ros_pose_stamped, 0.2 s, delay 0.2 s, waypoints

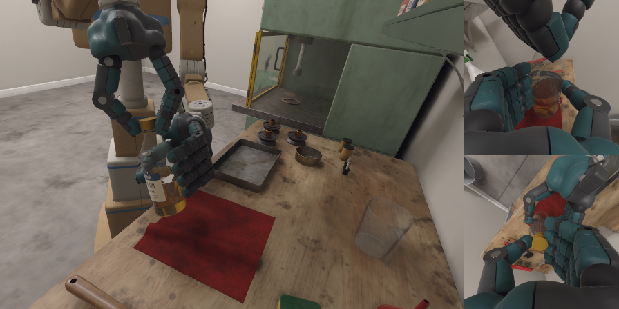R 695 59 237, 23 18 -96, 0 98 19, 22, tips 0 -31 180, 43 17 183, 14 17 183, -14 17 183, -43 17 183. L 720 87 132, 89 -45 -9, -45 -85 -28, 57, tips 0 52 180, 43 -31 183, 14 -31 183, -14 -31 183, -43 -31 183. Camera 1134 53 421, -80 32 -50, 31 94 11
right_pose: {position: {x: 0.6952, y: 0.0590, z: 0.2369}, orientation: {x: 0.013, y: 0.989, z: 0.093, w: 0.115}}
right_gripper: {position: 0.0218}
right_thumb: {thumb_x: 0.0000, thumb_y: -0.0308, thumb_z: 0.1796}
right_index: {index_x: 0.0427, index_y: 0.0169, index_z: 0.1831}
right_middle: {middle_x: 0.0142, middle_y: 0.0169, middle_z: 0.1831}
right_ring: {ring_x: -0.0142, ring_y: 0.0169, ring_z: 0.1831}
right_little: {little_x: -0.0427, little_y: 0.0168, little_z: 0.1831}
left_pose: {position: {x: 0.7202, y: 0.0873, z: 0.1320}, orientation: {x: 0.687, y: -0.271, z: 0.671, w: 0.059}}
left_gripper: {position: 0.0566}
left_thumb: {thumb_x: 0.0000, thumb_y: 0.0518, thumb_z: 0.1798}
left_index: {index_x: 0.0427, index_y: -0.0306, index_z: 0.1833}
left_middle: {middle_x: 0.0142, middle_y: -0.0306, middle_z: 0.1833}
left_ring: {ring_x: -0.0142, ring_y: -0.0306, ring_z: 0.1833}
left_little: {little_x: -0.0427, little_y: -0.0306, little_z: 0.1833}

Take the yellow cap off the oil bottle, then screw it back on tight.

right_pose: {position: {x: 0.6971, y: 0.0584, z: 0.2369}, orientation: {x: 0.440, y: 0.886, z: 0.132, w: 0.062}}
right_gripper: {position: 0.0074}
right_thumb: {thumb_x: 0.0000, thumb_y: -0.0075, thumb_z: 0.1717}
right_index: {index_x: 0.0427, index_y: 0.0065, index_z: 0.1792}
right_middle: {middle_x: 0.0142, middle_y: 0.0060, middle_z: 0.1787}
right_ring: {ring_x: -0.0142, ring_y: 0.0056, ring_z: 0.1787}
right_little: {little_x: -0.0427, little_y: 0.0065, little_z: 0.1792}
left_pose: {position: {x: 0.7197, y: 0.0876, z: 0.1325}, orientation: {x: 0.690, y: -0.264, z: 0.672, w: 0.056}}
left_gripper: {position: 0.0421}
left_thumb: {thumb_x: 0.0000, thumb_y: 0.0227, thumb_z: 0.1741}
left_index: {index_x: 0.0427, index_y: -0.0156, index_z: 0.1783}
left_middle: {middle_x: 0.0142, middle_y: -0.0191, middle_z: 0.1804}
left_ring: {ring_x: -0.0142, ring_y: -0.0191, ring_z: 0.1804}
left_little: {little_x: -0.0427, little_y: -0.0191, little_z: 0.1804}
